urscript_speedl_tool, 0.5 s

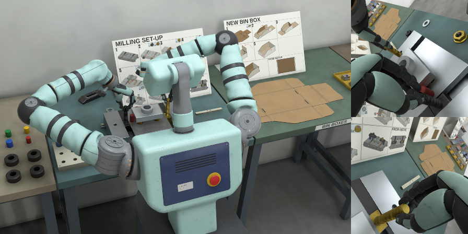R 12 1010 1463, 0 100 0, 80 0 60, 8, tips 11 27 104, 20 49 105, 5 47 104. L -152 1011 1398, 0 100 0, -95 0 -30, 6, tips 16 -29 104, 20 -45 104, 5 -50 105. Base. Camera 1135, 2 60 80, 100 -4 0

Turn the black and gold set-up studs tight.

speedl(in_tool([-0.002, -0.002, 0.000, 0.00, 0.00, 0.00]), a=5) # right
rq_move(201) # right
set_thumb([-0.001, -0.018, 0.002]) # right
set_index([0.000, 0.014, 0.002]) # right
set_middle([0.000, 0.013, 0.002]) # right
speedl(in_tool([0.000, 0.000, 0.000, 0.00, 0.00, 0.00]), a=5) # left
rq_move(208) # left
set_thumb([0.001, 0.016, 0.001]) # left
set_index([0.000, -0.014, 0.000]) # left
set_middle([0.000, -0.014, 0.002]) # left
set_base([0.000, 0.000, 0.000])
